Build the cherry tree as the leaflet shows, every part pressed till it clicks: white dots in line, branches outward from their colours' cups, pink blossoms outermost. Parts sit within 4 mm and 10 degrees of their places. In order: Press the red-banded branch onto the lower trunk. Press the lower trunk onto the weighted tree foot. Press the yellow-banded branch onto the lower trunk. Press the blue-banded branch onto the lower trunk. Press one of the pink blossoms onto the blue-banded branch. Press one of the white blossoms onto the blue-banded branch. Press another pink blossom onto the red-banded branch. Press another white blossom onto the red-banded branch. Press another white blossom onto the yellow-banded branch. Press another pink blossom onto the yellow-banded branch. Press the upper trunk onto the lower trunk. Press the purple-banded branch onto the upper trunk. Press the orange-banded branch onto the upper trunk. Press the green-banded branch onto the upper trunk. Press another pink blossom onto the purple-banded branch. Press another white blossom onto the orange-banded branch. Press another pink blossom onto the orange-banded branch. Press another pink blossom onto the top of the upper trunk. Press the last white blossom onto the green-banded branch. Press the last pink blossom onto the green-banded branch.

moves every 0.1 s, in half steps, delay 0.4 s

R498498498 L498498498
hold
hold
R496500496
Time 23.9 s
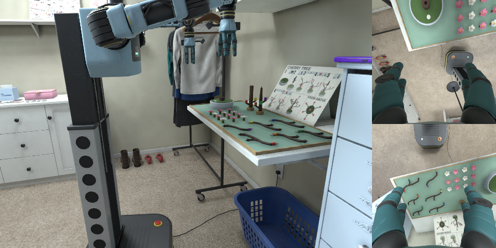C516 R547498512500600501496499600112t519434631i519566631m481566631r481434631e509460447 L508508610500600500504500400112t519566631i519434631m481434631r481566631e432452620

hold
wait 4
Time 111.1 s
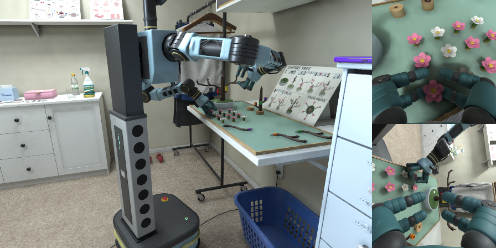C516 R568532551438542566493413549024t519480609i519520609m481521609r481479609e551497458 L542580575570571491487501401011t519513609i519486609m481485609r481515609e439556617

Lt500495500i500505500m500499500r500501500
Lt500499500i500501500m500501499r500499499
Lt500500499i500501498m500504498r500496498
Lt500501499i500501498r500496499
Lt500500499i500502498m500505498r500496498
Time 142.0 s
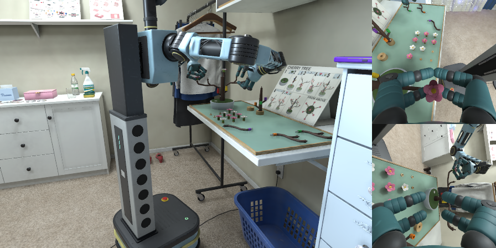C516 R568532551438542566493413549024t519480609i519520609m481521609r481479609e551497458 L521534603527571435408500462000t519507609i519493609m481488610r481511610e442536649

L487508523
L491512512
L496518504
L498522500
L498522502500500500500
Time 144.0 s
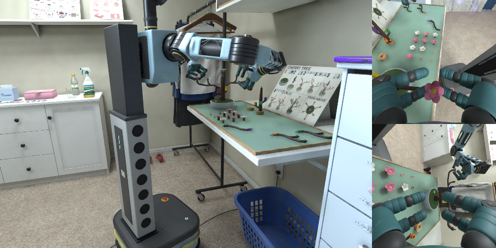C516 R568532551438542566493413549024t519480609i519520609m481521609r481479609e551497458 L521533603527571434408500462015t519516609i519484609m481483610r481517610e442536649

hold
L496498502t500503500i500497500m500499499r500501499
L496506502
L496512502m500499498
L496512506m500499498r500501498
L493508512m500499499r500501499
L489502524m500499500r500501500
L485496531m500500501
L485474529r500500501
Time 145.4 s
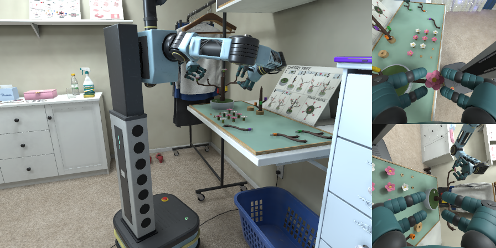C516 R568532551438542566493413549024t519480609i519520609m481521609r481479609e551497458 L519533608527571435408500462021t519519609i519481609m481481609r481519609e440534651

L549536394500466496500
L546560398500466494500
L546576408500466494500
L546586416500468496500
L547594426498468498500
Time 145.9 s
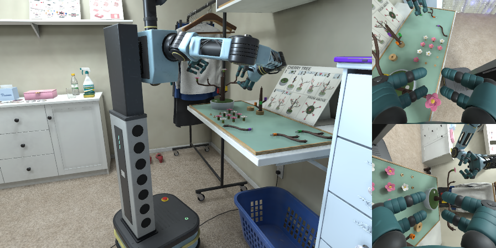C516 R568532551438542566493413549024t519480609i519520609m481521609r481479609e551497458 L526525593539572443416503445021t519519609i519481609m481482609r481518609e451535647

L549600434498470498500
L551604442498472498500
L552606450498472498500
L554604458496474500500
L551598468496478502500
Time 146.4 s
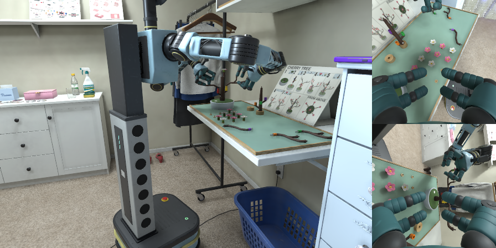C516 R568532551438542566493413549024t519480609i519520609m481521609r481479609e551497458 L539545574554571455433504426021t519519609i519481609m481482609r481518609e454543635

L543580480496484502500
L532560489496488502500
L518536495
hold
L500506500
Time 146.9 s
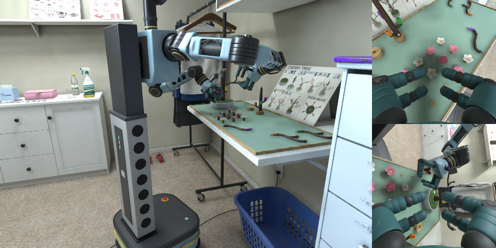C516 R568532551438542566493413549024t519480609i519520609m481521609r481479609e551497458 L550565566560571463446501416021t519519609i519481609m481482609r481518609e455549623

hold
hold
L500510502
L502520502502500498500
L502528500
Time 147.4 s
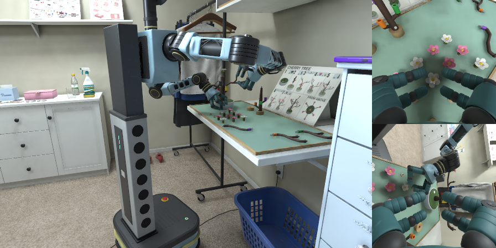C516 R568532551438542566493413549024t519480609i519520609m481521609r481479609e551497458 L554571565561571464450500414021t519519609i519481609m481482609r481518609e456550621

L502530500
L500532500
L500532500
L506524496e506500496
L512514491e516498493
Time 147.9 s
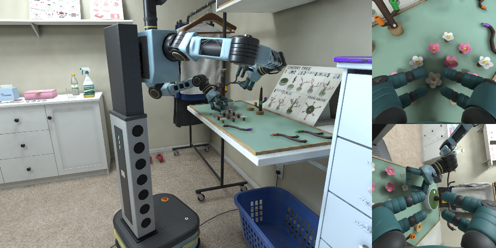C516 R568532551438542566493413549024t519480609i519520609m481521609r481479609e551497458 L555574565561571465450501414021t519519609i519481609m481482609r481518609e455551620

L519506487e523494489
L521502487e523494487
L514500491
hold
Lr500501501
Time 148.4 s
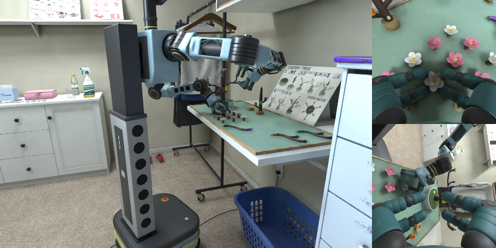C516 R568532551438542566493413549024t519480609i519520609m481521609r481479609e551497458 L557580564561571465450501414021t519519609i519481609m481482609r481518609e456551619

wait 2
Lt500495501i500505500m500505501r500496501
Lt500495500m500505500
Lt500495500i500505499m500505500r500495500
Lt500495500i500505500m500505500r500495500
Lt500495500i500505500m500505500r500495500
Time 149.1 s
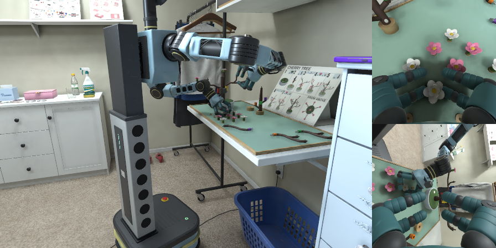C516 R568532551438542566493413549024t519480609i519520609m481521609r481479609e551497458 L559580562561571465450501414021t519519609i519481609m481482609r481518609e458550617

Lt500495500i500505500m500501500r500497500
Lt500495500i500505500m500499500r500501500
Lt500495500i500505500
Lt500496500i500505500
Lt500500499i500501499m500503499r500497499
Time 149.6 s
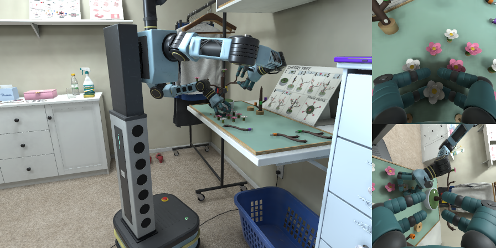C516 R568532551438542566493413549024t519480609i519520609m481521609r481479609e551497458 L559580562561571465450501414006t519511609i519489609m481488610r481513609e458550617

Li500501498m500503499r500496499
Lt500500498m500503498
Lt500497499i500503498m500505498r500494498
Lt500495497i500506496m500508495r500492495
L498486502t500496498m500508496r500492496
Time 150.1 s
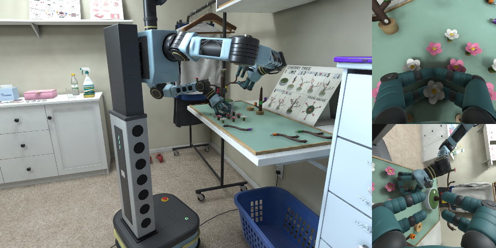C516 R568532551438542566493413549024t519480609i519520609m481521609r481479609e551497458 L559580562561571465450501414000t519507609i519493609m481488609r481513609e458550617

L498462502t500499499i500501499m500503498r500496498
L490428500502502498500m500503499
L476402497506508498500t500500499
L464388504508516500500i500501499
L459382520510522500500e524470545
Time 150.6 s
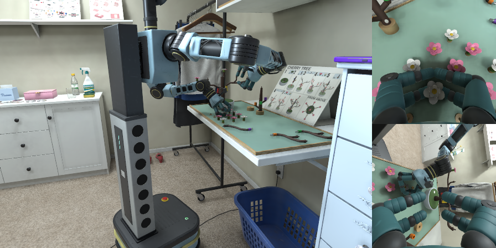C516 R568532551438542566493413549024t519480609i519520609m481521609r481479609e551497458 L559578562561571465450501414000t519506608i519494608m481489609r481512609e459550618

L460386540508530500500
L463392558504536500500
L467400575502540502500t500499500
L468404585500542504500
L470410593498544504500
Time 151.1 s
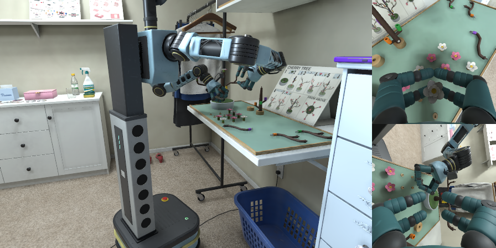C516 R568532551438542566493413549024t519480609i519520609m481521609r481479609e551497458 L552553566557573461438506422000t519506608i519493608m481488610r481512609e462545625

L472414599496544504500
L471422603496544504500
L467430607494546504500i500502499r500497498
L465446605494546502500
L463466603494544502500
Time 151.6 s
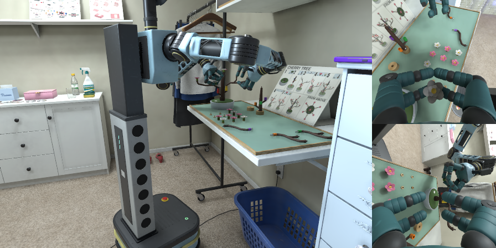C516 R568532551438542566493413549024t519480609i519520609m481521609r481479609e551497458 L546535583542573447419504442000t519506608i519493608m481488610r481512609e464536638

L466494585496534502500
L474518555496524502500
L485528529
L491520512500506500500
hold
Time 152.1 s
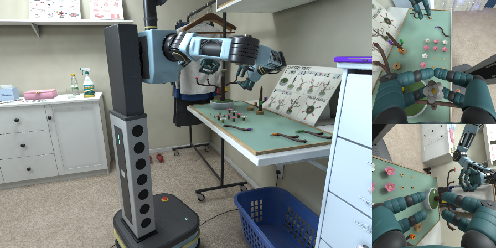C516 R568532551438542566493413549024t519480609i519520609m481521609r481479609e551497458 L538526605521571433404501471000t519506608i519493608m481488610r481512609e463528646

hold
hold
L496504502
L496510502
L496514502
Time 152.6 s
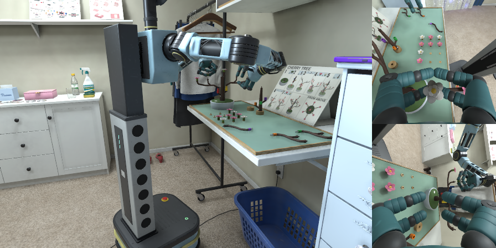C516 R568532551438542566493413549024t519480609i519520609m481521609r481479609e551497458 L537529607518571432403501475000t519506608i519493608m481488610r481512609e461529647

L498514502
L498512502
L496510500
L496506500
hold
hold
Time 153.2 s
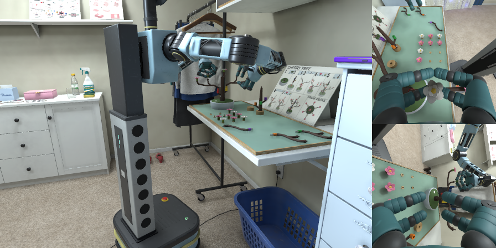C516 R568532551438542566493413549024t519480609i519520609m481521609r481479609e551497458 L537532608518571432403501475000t519506608i519493608m481488610r481512609e460530647

hold
L498502500i500501500m500503498
L496502502498498502500t500504500i500497500m500500498r500500499
L493504514t500508501i500493501m500497499r500503500
L491502526t500509500i500492500m500496499r500503500
L489502534r500503500
L489502534t500503500i500496500
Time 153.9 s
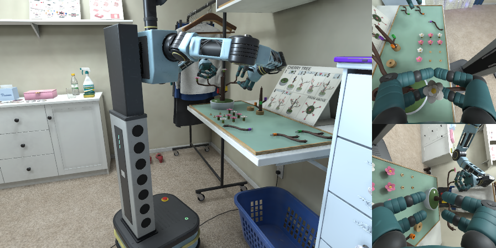C516 R568532551438542566493413549024t519480609i519520609m481521609r481479609e551497458 L537533608518571432403501475000t519506608i519493608m481488610r481512609e459530647

L491506524r500501500
L493512512
L496518504500500502500
L496522502
L498522502
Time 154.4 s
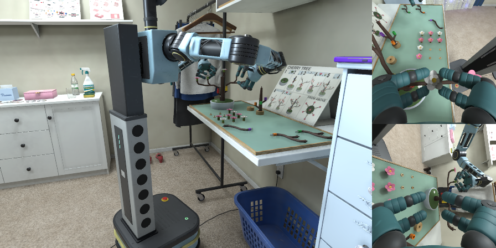C516 R568532551438542566493413549024t519480609i519520609m481521609r481479609e551497458 L535533613518571432403500474014t519516609i519485609m481484609r481516609e457530648

L498518504i500499502
L500504504t500501502i500499503
L500492502
L503490488
L505492472t500501502i500498503
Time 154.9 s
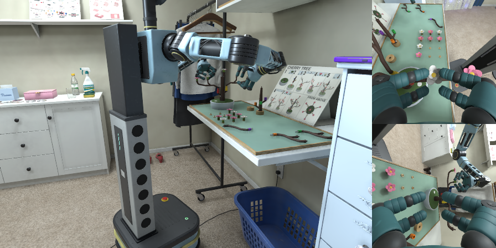C516 R568532550438542566493413549024t519480609i519520609m481521609r481479609e551497458 L535535614518570431403500474014t519515608i519485607m481484609r481516609e457530648

L506494462t500500501i500499501
L504494464t500500499i500500499
L501490476
L500486490
L498488500
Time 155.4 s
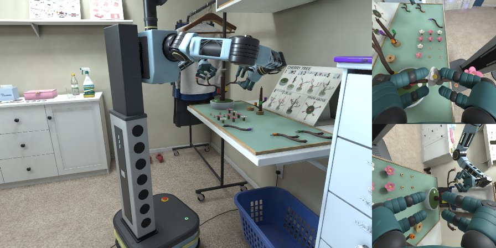C516 R568532551438542566493413549024t519480609i519520609m481521609r481479609e551497458 L536534611517571432403499474017t519517610i519484610m481484609r481516609e459530647

hold
L496494500m500501500
Lr500499499
hold
Lm500502499r500498498
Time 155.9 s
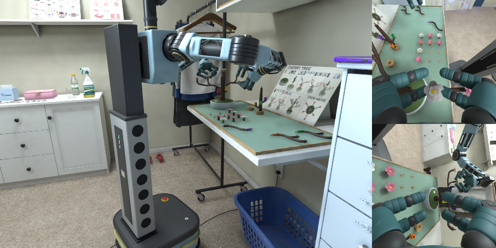C516 R568532551438542566493413549024t519480609i519520609m481521609r481479609e551497458 L537532608517571431403499474016t519516609i519484609m481483609r481517610e460530647

hold
R496500500t500501499 L496498500t500502500i500497500m500499498r500501498
R498508498494504504500t500503498i500497499m500496498r500503499 L496504500
R500518496488510509500t500500499i500500501m500500499r500500501 L496512502i500498500m500498498
R504528492479518515500t500502499i500497499m500496498r500503499 L496512506r500501498
R504536490473524517500t500499501i500500501m500500501r500500501 L493508514m500499500r500501499
R506542490469526519500t500502499i500497498m500497499r500503498 L491502526r500501501
R506544490467528519500t500500501i500501500m500501501r500500501 L488496536m500500501
R506542490467528519500 L486476535500498496500r500500501e487482521
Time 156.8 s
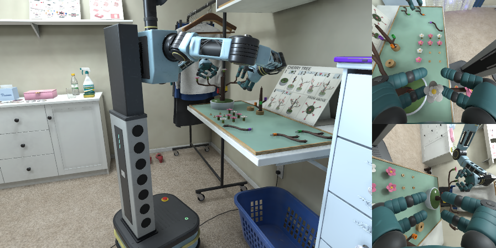C516 R569534550439543566499416554021t519481608i519519609m481519608r481480609e551497458 L537533608518571431403499474020t519518609i519482609m481482608r481518608e459530647

R505542488469528521500i500501501m500501501 L485458533500498492500e483472529
R505544488469528521500 L479454531499496480500e465482530
R505544488469528521500 L475462533499494468500
R504542490469528519500 L468474535498494458500
R504542490469528519500 L468480537498492456500
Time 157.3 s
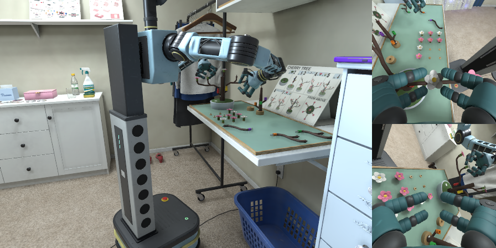C516 R571543548445550567521431569020t519482609i519518608m481518609r481481609e550496457 L535532614519570432404500474020t519518609i519482609m481481609r481519609e457528650

R505544488469528519500 L466484537498492456500
R505544488469528519500 L468486535498492456500
R505544488469528519500 L467488533498492456500
R505542488469528519500 L467488533500492454500
R505542488469528519500 L467488533500492454500
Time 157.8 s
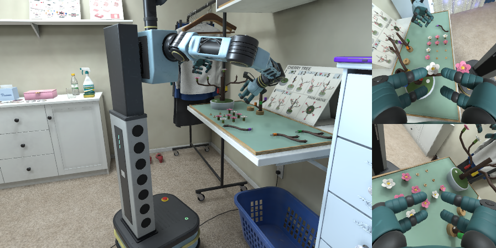C516 R572553546451557566546453575021t519482609i519518609m481519609r481481609e550497457 L530524621539563433408524469020t519518609i519482609m481481609r481519609e442531653

R505542488469528519500 L467490533500492456500
R505542488471528519500 L467490533500490456500
R503538488473526517500 L465490532500490456500
R502532490477520513500 L465492530500490456500
R500522494482516509500 L465492530500490456500
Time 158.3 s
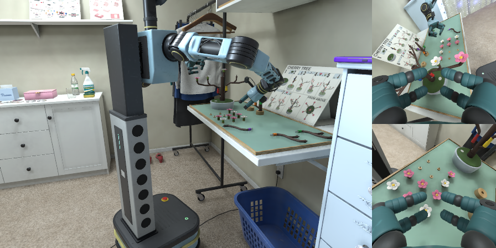C516 R574564543455566561568481571021t519482609i519518609m481519609r481481609e550499458 L524521629564543436426556463020t519518609i519482609m481482609r481519609e425537649

R500512496490510506500 L465492528500488456500
L463492528500488456500
L463492528500488456500
R498500500 L463492526500488456500
R498500500 L465494526500488458500
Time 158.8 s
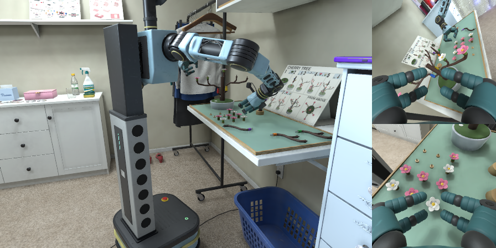C516 R575570541457570557579499562021t519482609i519518609m481519609r481481609e551500459 L517519635578522442448575459020t519518609i519482609m481482609r481519609e413545637

L467494523500488462500
L473496519499490468500
L479496513499494476500
L488498507499496484500
hold
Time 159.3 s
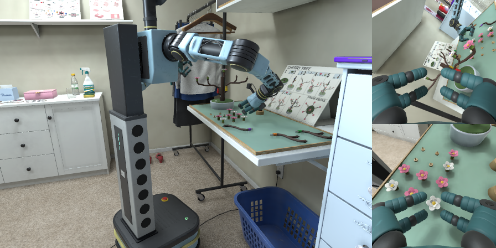C516 R575571541457571556579500561021t519482609i519518609m481519609r481481609e551500459 L509516642587493450482588456020t519518609i519482609m481482609r481519609e411552621

hold
hold
R496512502e506500506
R494524504
R494532506
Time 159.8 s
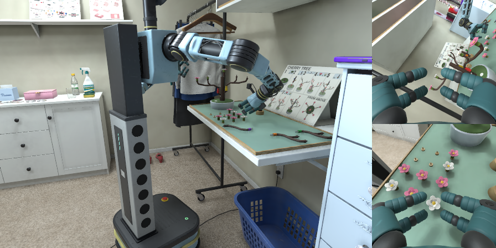C516 R575571541457571556579500561021t519482609i519518609m481519609r481481609e551500459 L507516644587483454494589455020t519518609i519482609m481482609r481519609e412554616

R494534504
R492532508
R487526513
R483514519500500500500
R479506521
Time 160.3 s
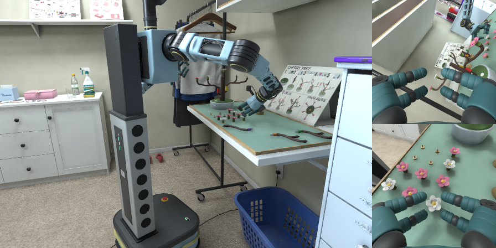C516 R575575542457570556579500561021t519482609i519518609m481519609r481481609e552502460 L507516644587483453494589455020t519518609i519482609m481482609r481519609e412554616

R483500517
hold
hold
hold
hold
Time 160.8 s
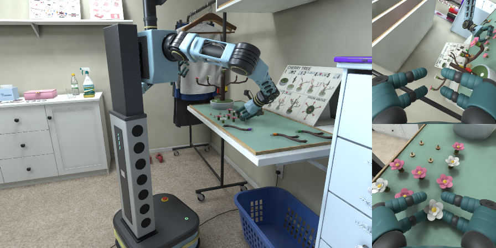C516 R572579545457570556579500561021t519482609i519518609m481519609r481481609e553504462 L507516644587483453494589455020t519518609i519482609m481482609r481519609e412554616

hold
hold
R500500498
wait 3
Rt500505500i500495500m500495500r500505500
hold
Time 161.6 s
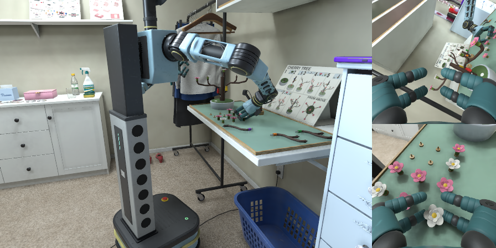C516 R572579545457570556579500561021t519482609i519518609m481519609r481481609e553504462 L507516644587483453494589455020t519518609i519482609m481482609r481519609e412554616

Rt500505500i500495500m500495500r500505500
Rt500505500i500495500m500495500r500505500
Rt500505500i500495500m500495500r500505500
Rt500505500i500495500m500495500r500505500
Rt500505500i500495500m500501500r500500499
Rt500505500i500495500m500501499
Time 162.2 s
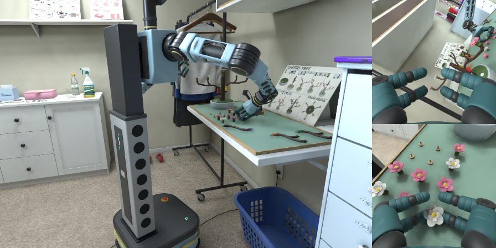C516 R572579545457570556579500561010t519487609i519513609m481513609r481486609e553504462 L507516644587483453494589455020t519518609i519482609m481482609r481519609e412554616

Ri500495500
Rt500500499i500499499m500495498r500505498
Ri500499498m500495498r500505498
Rt500501498i500498497m500494498r500506498
R498494500i500498498
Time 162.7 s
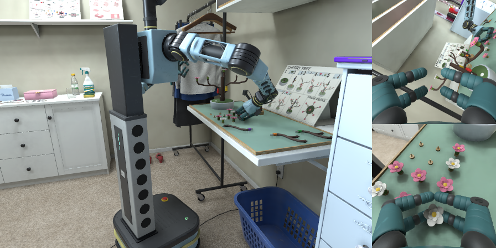C516 R572579545457570556579500561000t519494610i519507610m481513609r481487609e553504462 L507516644587483453494589455020t519518609i519482609m481482609r481519609e412554616

R498474500
R500448504
R501422520
R502404538
R503398558
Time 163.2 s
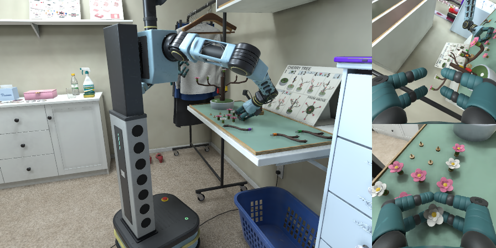C516 R572578545457570556579500561000t519494608i519507608m481512610r481488610e553503462 L507516644587483453494589455020t519518609i519482609m481482609r481519609e412554616

R503398570
R505402576
R505404578e530494541
R502406582
R502406584502500498500
